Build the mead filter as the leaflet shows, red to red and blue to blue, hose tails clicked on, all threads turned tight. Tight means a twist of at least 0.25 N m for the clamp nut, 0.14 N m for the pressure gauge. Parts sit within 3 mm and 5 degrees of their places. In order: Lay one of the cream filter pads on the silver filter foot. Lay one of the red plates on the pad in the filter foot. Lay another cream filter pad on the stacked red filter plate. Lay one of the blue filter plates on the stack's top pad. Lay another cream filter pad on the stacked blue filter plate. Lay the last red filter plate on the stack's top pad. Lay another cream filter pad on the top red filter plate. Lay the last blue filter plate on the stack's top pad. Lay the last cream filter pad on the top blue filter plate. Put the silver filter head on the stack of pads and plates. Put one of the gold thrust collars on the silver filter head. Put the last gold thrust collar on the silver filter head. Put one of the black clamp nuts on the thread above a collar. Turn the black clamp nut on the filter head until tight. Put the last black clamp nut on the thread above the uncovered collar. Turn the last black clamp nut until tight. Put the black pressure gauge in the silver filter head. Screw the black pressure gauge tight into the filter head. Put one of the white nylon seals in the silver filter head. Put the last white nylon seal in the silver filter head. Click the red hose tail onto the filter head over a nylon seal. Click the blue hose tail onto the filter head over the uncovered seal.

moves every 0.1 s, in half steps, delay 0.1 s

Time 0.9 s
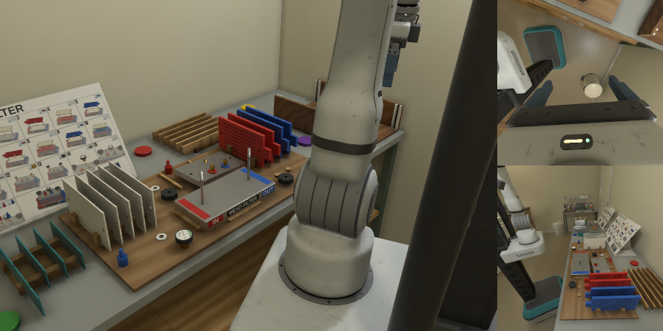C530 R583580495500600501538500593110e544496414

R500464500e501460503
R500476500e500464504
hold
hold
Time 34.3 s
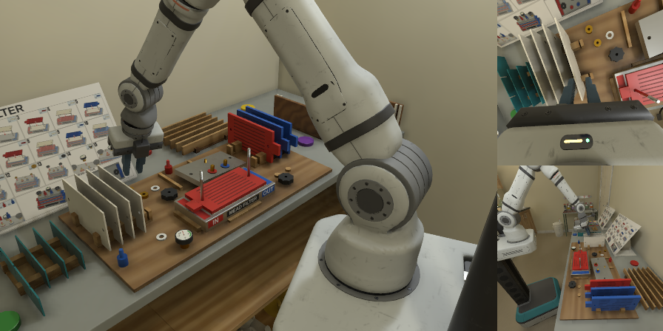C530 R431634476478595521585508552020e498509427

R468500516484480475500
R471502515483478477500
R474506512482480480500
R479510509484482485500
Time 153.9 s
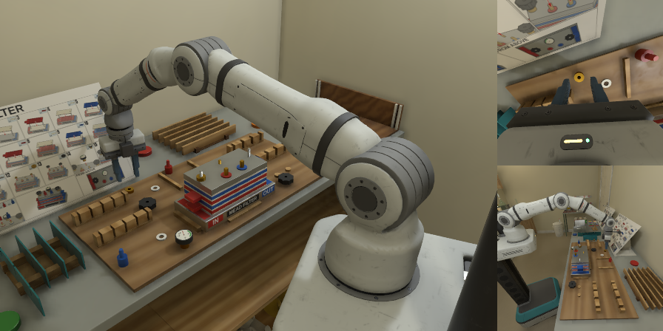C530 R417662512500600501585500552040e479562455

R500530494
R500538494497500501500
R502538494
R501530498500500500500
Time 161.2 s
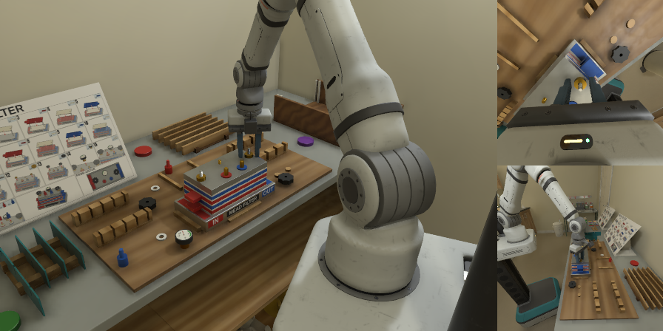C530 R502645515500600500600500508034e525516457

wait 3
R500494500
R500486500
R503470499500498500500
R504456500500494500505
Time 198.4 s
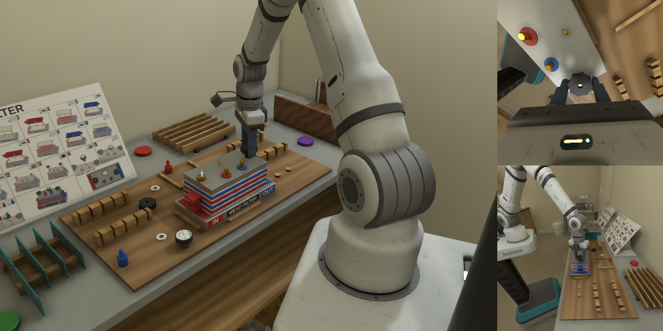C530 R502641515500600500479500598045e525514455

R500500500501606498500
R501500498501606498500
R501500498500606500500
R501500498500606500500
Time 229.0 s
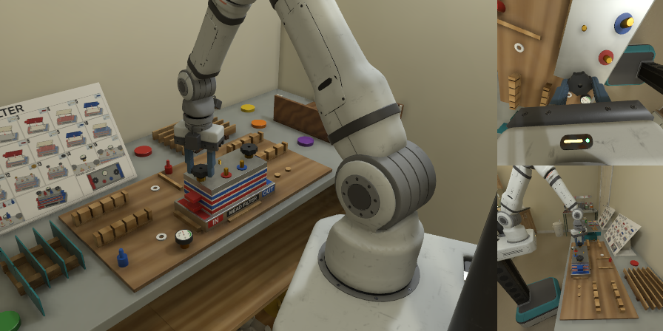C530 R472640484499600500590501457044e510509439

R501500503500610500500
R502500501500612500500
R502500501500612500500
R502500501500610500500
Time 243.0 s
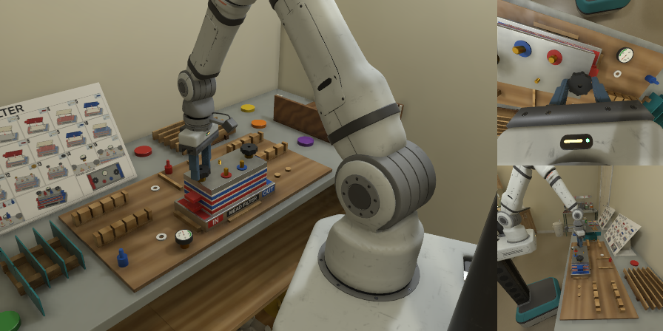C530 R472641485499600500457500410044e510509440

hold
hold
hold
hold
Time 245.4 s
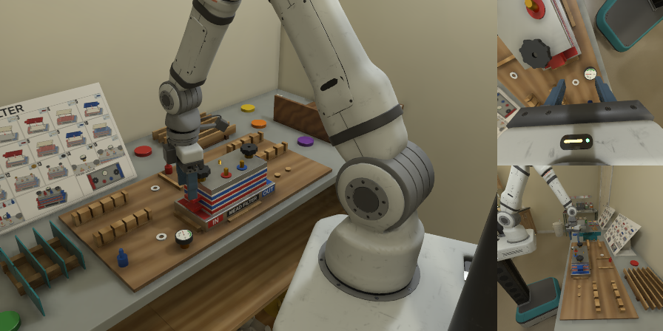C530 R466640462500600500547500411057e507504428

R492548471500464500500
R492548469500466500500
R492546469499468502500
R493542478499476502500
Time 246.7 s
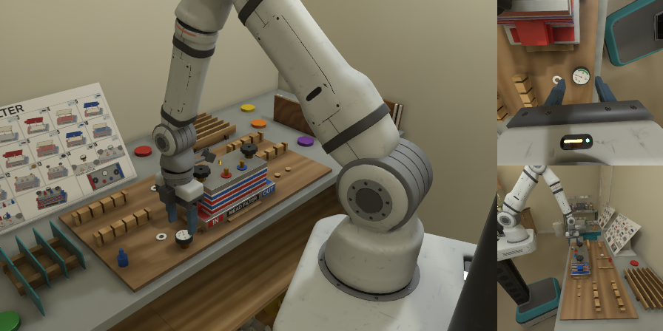C530 R463658453500600500575500433057e494514431

R503512499
R503524499
R501532498
R500536500
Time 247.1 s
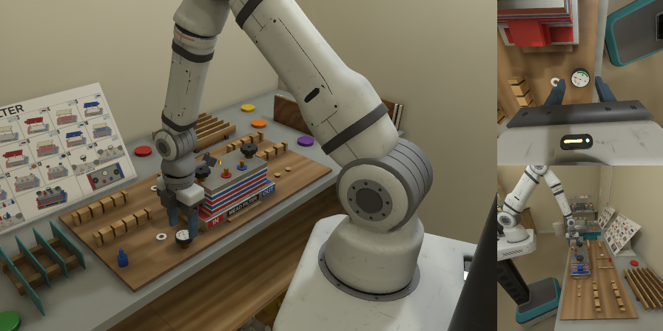C530 R464661453500600500574500433057e493515432

R500530500
R502520501
R500512500
hold
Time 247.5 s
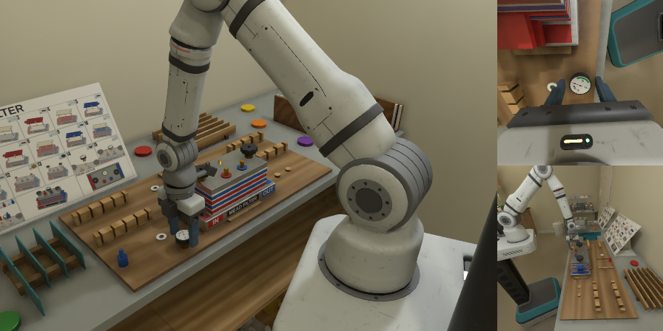C530 R464667453500600500574500433057e489520434

hold
R500498500500500500460
R500498500500500500460
R500500500500500500460
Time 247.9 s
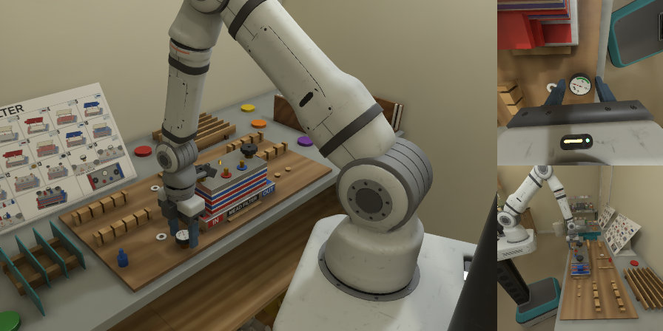C530 R464668453500600500574500433052e489521435

R500500500500500500460
R500500500500500500490
R500500500500500500490
R500500500500500500490
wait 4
R500496500
R502486501500498500500
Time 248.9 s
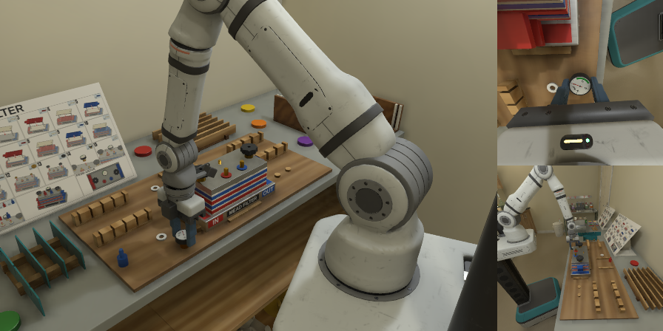C530 R464668453500600500574500433041e489521435

R503464503500494500500
R503442508500490500500
R506420517500482500500
R509408527500476500500
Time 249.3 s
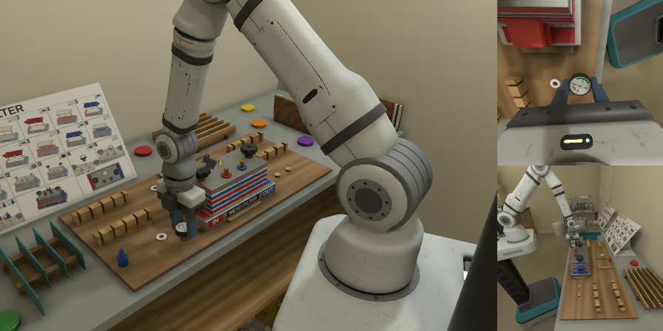C530 R464660454500600500577500436041e493515432

R514404535500472500500
R520408542500470500500
R525416552501468498500
R527426564501468498500
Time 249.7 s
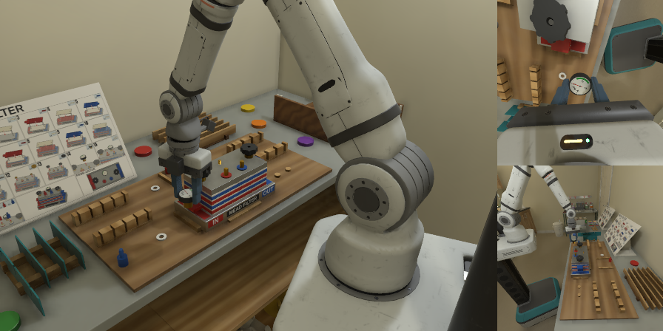C530 R467640461499600500589501453041e507504427

R532442574500468500500
R535458584500470500500
R535478593500472500500
R534496596501474498500
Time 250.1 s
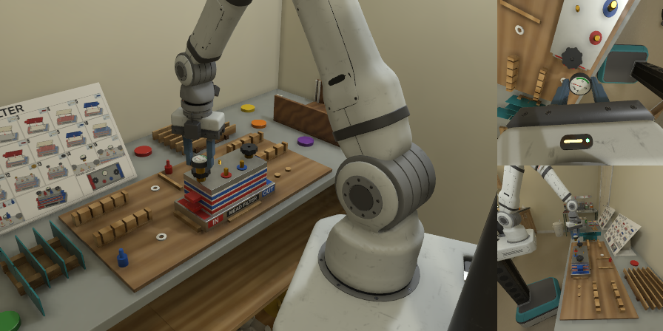C530 R474627477499600500597501476041e516500429

R530514595501476498500
R526524589500478500500
R522528572500484500500
R515528551502490501500
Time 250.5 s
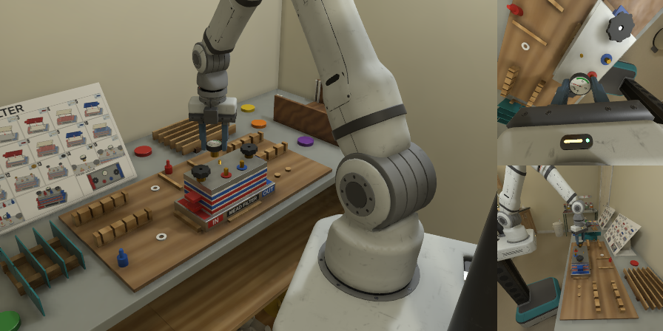C530 R481629497500600499600500494041e518506441

R508518524502494501500
R503508508500494500500
R499502502500474500500
R498502499500450500500
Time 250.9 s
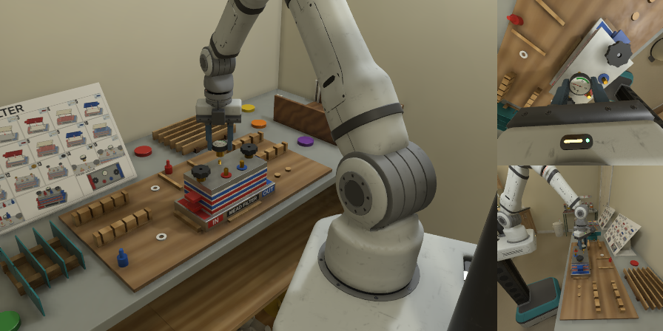C530 R483633504500600500600500500041e517510446

R498500499500426500500
R501500498500410500500
R500502500500402500500
R500502500500400500500
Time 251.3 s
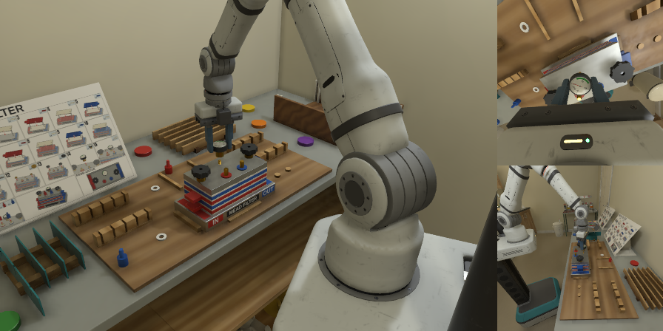C530 R483634504500600500587500549041e517510446

R500500500500400500500
R500500500500400500500
R500502500500400500500
R500502500500400500500
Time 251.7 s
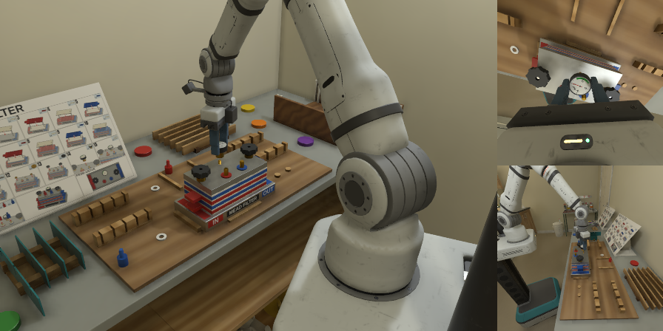C530 R483634504500600500530500595041e517510447

R501500498500398500500
R503500499500398500500
R502500501500400500500
R500498500500400500500
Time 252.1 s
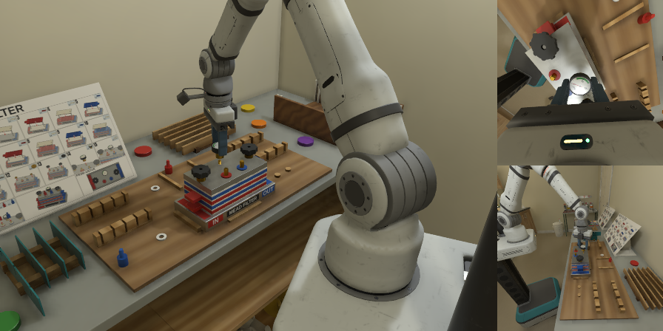C530 R483635504500600500456500590041e517510447

R500498500500400500500
R500498500500400500500
R500500500500400500500
R500500500500402500500
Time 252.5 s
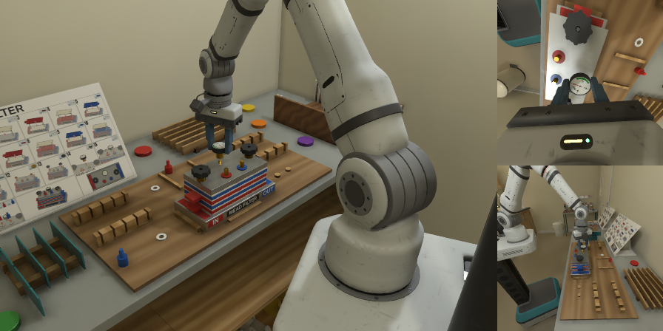C530 R483635504500600500407500536041e517510447

R500500500500416500500
R500498500500436500500
R500500500500464500500
R500504500500486500500
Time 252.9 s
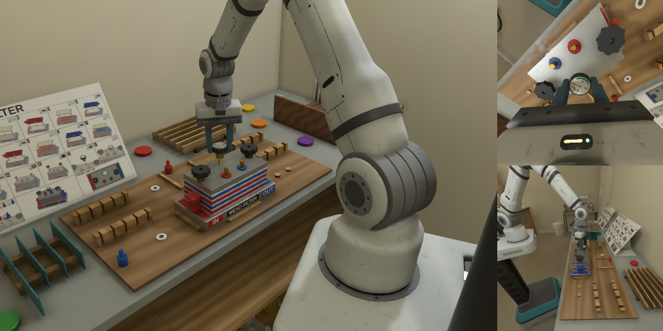C530 R483635504500600501403500476041e517510447

hold
hold
hold
hold
hold
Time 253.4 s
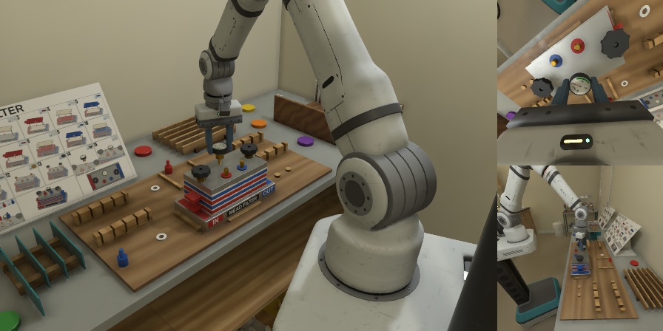C530 R483635504500600501405500470041e517511447

R500502500
R500504500499500502500
R500510500
R500512500
R500510500
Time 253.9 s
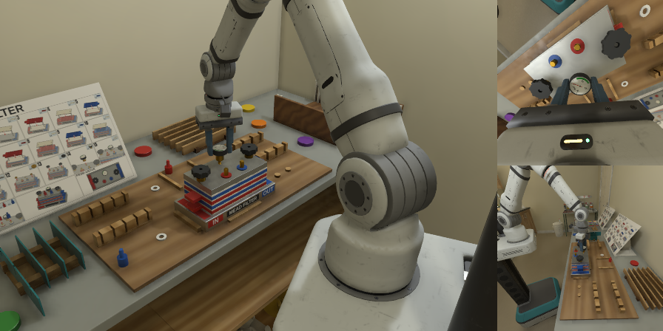C530 R483637504499600500405499470041e517511448

R500506500
R500502500
hold
hold
R500502500
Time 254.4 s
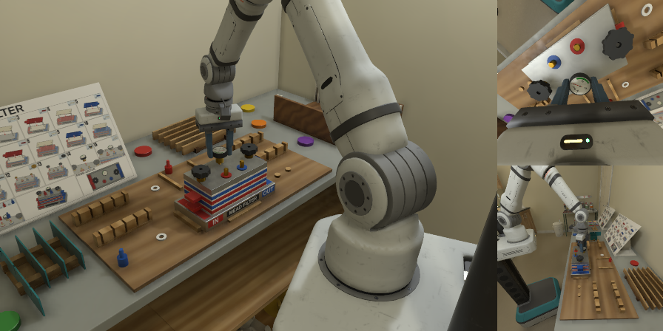C530 R483638504499600500405499470041e516512448

R500504500
R500504500
R500504500500504500500
R500502500500528500500
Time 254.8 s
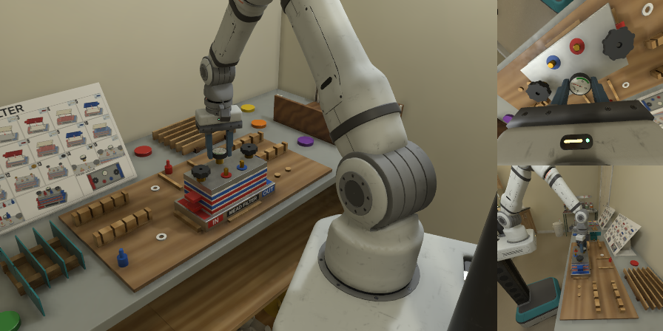C530 R482639504499600500405499470041e516512449

R500500500499556502500
R500500500500582500500
R502500501500600500500
R502500501499608502500
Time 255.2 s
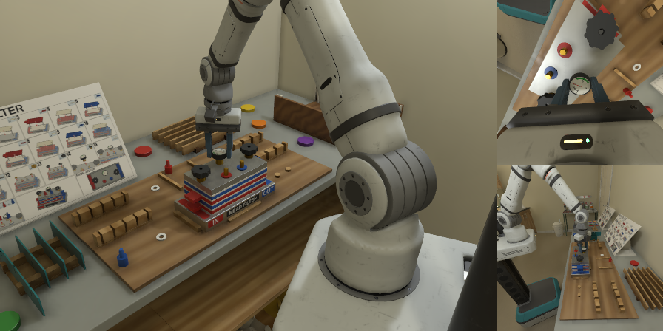C530 R482639504499600500401499517041e516513449

R503500499500610500500
R503500499500610500500
R503500499499610502500
R503500499499610502500
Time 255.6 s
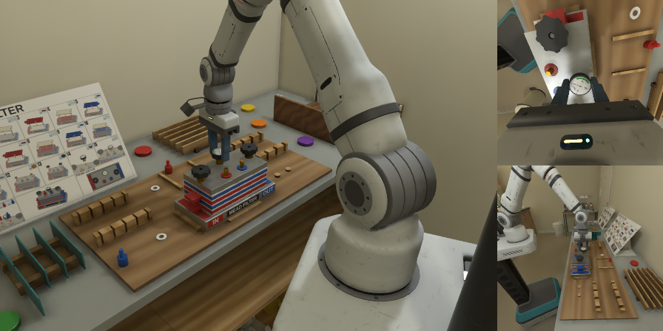C530 R482639504500600500445499583041e516513449

R503500499500610500500
R501500498500610500500
R501500498500610500500
R501500498500610500500
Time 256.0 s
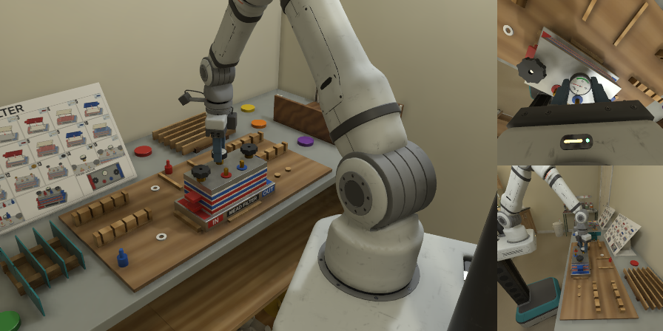C530 R482639504499600500524500597041e516513449

R501500498499610502500
R501500498499610502500
R501500498499610502500
R501500498499610502500
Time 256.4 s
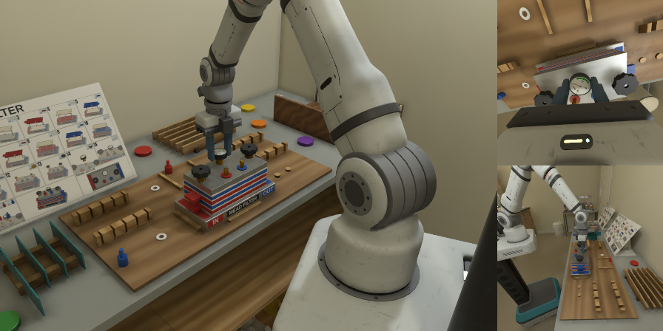C530 R482639504500600501587500549041e516513449

R501500498499610502500
R501500498499610502500
R501500498499610502500
R501500498499610502500
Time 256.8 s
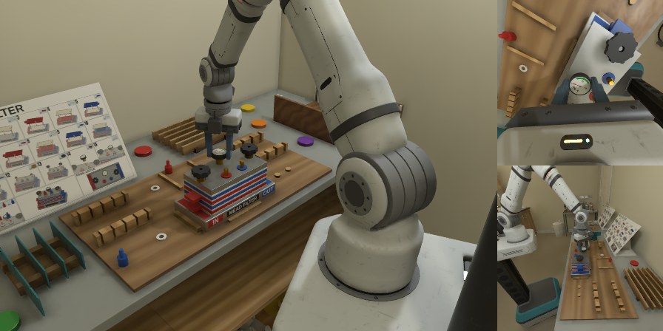C530 R482639504500600500595500469041e516513449

R501500498499610502500
R501500498499610502500
R501500498499610502500
R500498500499610502500
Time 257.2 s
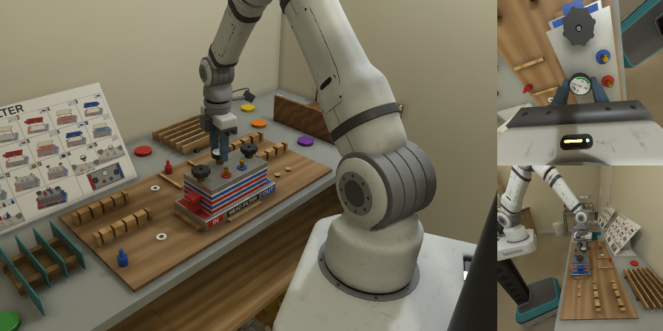C530 R482640504500600500543500409041e516513449

R500498500501610503500
R500498500501610503500
R500498500499608502500
R500498500500592500500
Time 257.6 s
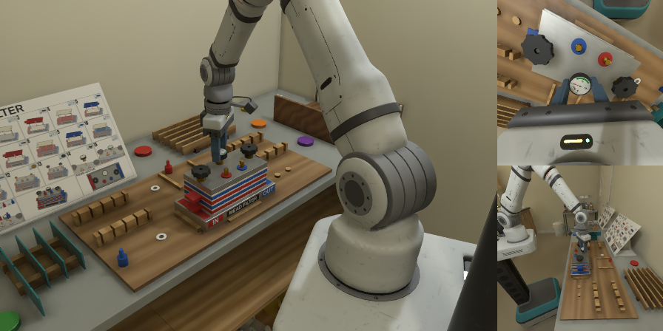C530 R482640504499600500463500407041e516513449

R500498500500572500500
R500498500500540500500
R500498500500514500500
hold
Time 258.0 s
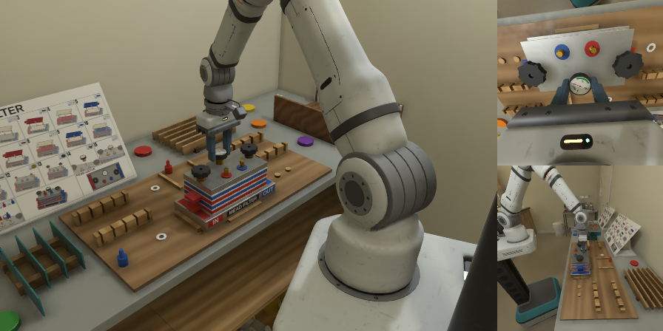C530 R482640504499600500427500431041e516513449

hold
R501498498500496500510
R501498498500490500508
R501498498500468500500
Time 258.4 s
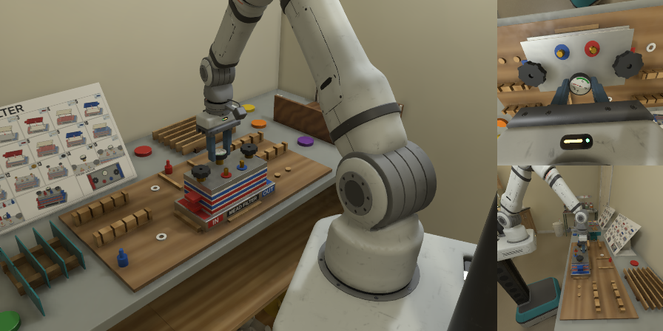C530 R482640504499600500428500430041e516513449

R501500498500444500500
R500500500500418500500
R500500500500400500500
R500500500500392500500
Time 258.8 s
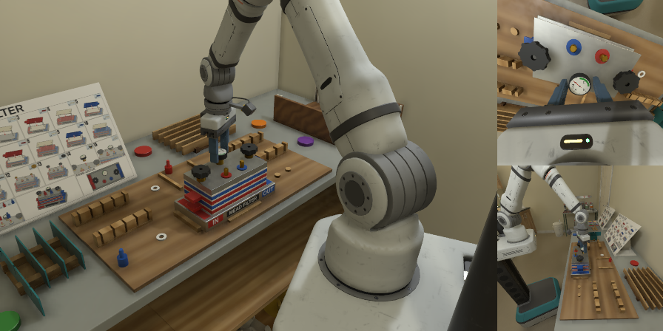C530 R482639504499600500469500405049e516513449

R500500500500390500500
R500500500500390500500
R502500501500392500500
R502500501500392500500
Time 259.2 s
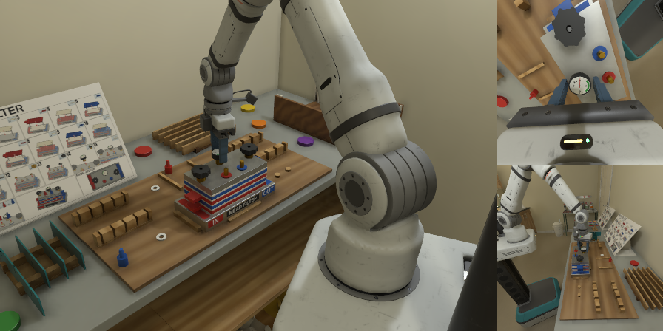C530 R482640504499600500548500412049e516513449

R500500500500390500500
R500500500500390500500
R500498500500390500500
R500498500500390500500
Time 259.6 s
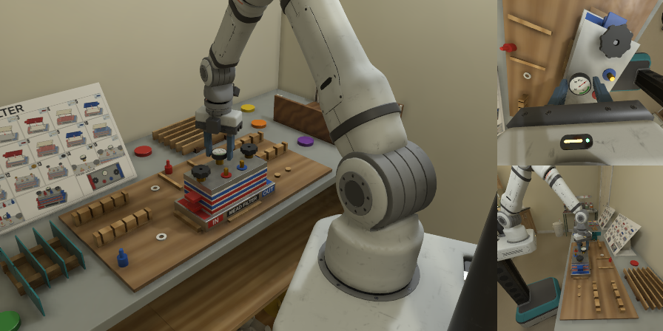C530 R483640504499600500597501475049e516513449

R500500500500390500500
R500500500502392501500
R500500500502392501500
R501500498500390500500
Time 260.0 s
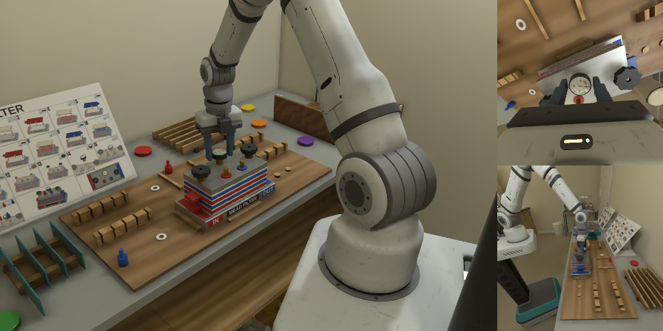C530 R482640504499600500585501553049e516513449

R501500498501390498500
R500500500501390498500
R500498500500390500500
R500498500500392500500
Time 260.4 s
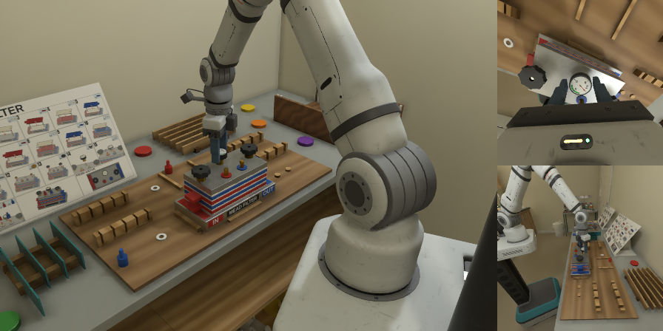C530 R482640504500600500519500598049e516513449

R502500501500392500500
R500500500500390500500
R500500500502390501500
R500500500502390501500
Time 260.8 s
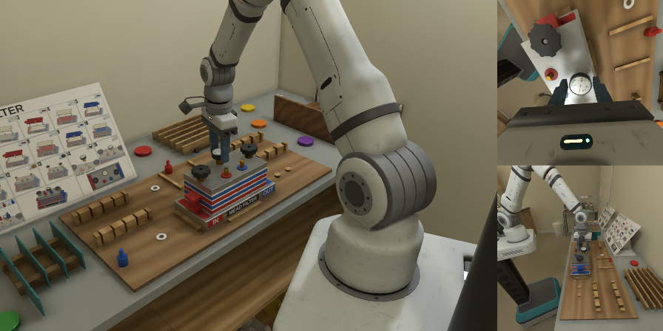C530 R483639504499600500441500581049e516513449

R500500500500390500500
R500500500500390500500
R500500500500394500500
R500498500502410501500
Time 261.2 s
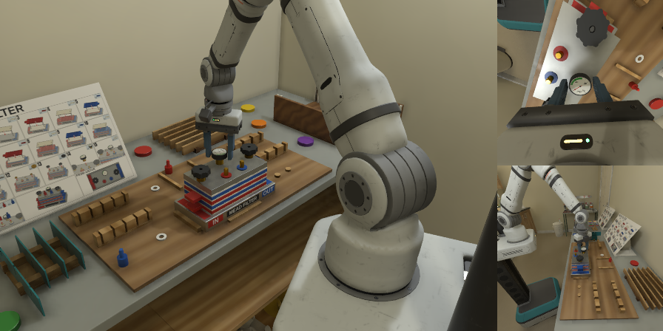C530 R482640504499600500401499513049e516513449

R500498500502430501481
R500500500500462500500
R500500500500496500500
R500500500500530500500
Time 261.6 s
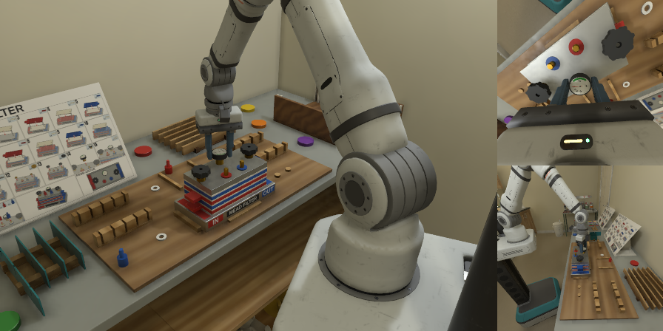C530 R482639504499600500404499471042e516513449

R500500500500556500500
R500500500500582500500
R500500500500600500500
R500500500500608500500
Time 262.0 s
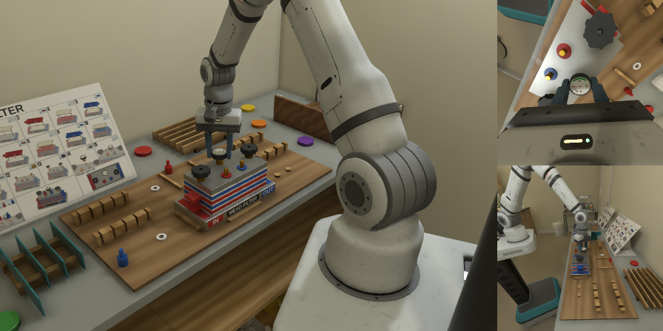C530 R482639504499600501402499519041e516513449

R502500501498610499500
R502500501497610501500
R503500499499610502500
R503500499500610500500
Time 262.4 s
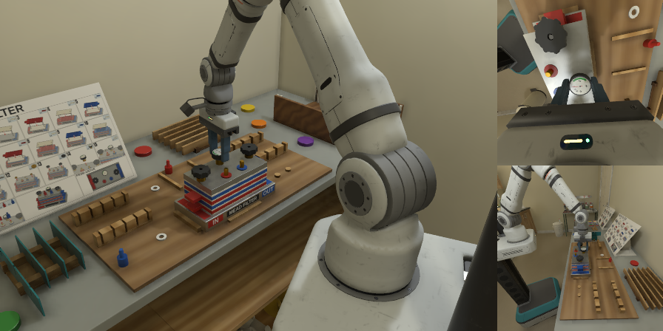C530 R482640504499600501447499585041e516513449

R503500499498610499500
R503500499497610501500
R503500499499610502500
R503500499497610501500
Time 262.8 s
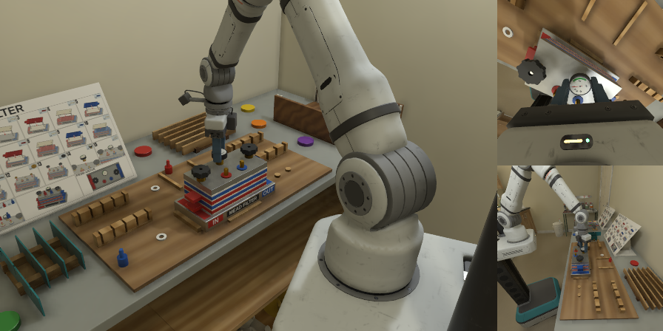C530 R482640504499600501525499597041e516513449

R503500499497610501500
R501500498497608501500
R501500498497608501500
R501500498497610501500
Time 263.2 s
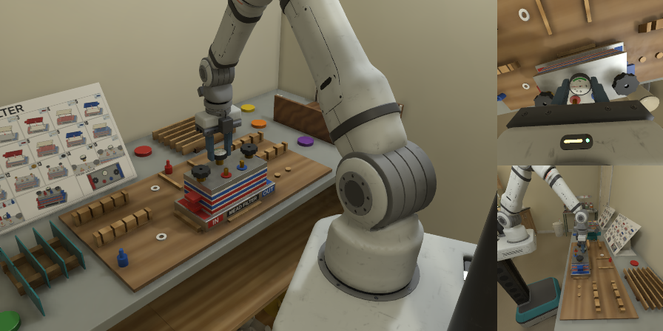C530 R482640504500600501588500548041e516513449

R501500498499610502500
R501500498499610502500
R501500498499610504500
R501500498499610504500
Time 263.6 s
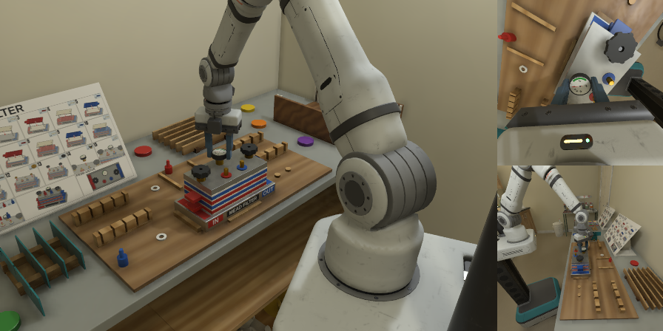C530 R483640504500600500595500469041e515513449

R501500498499610502500
R501500498499610502500
R501500498501608503500
R501500498501608503500
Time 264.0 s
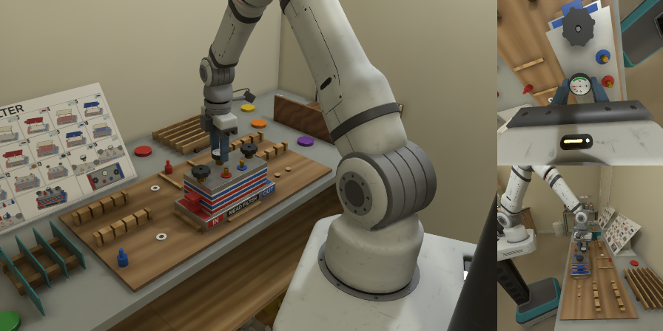C530 R483640504500600500542500409041e516513449

R501500498501610503500
R500500500501610503500
R500500500500606500500
R500500500500592500500
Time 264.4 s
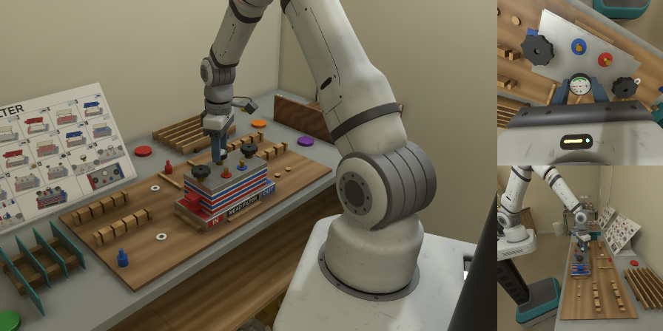C530 R483640504499600500463500407041e516513449

R500500500500572500500
R500500500500540500500
hold
R500500500500502500500
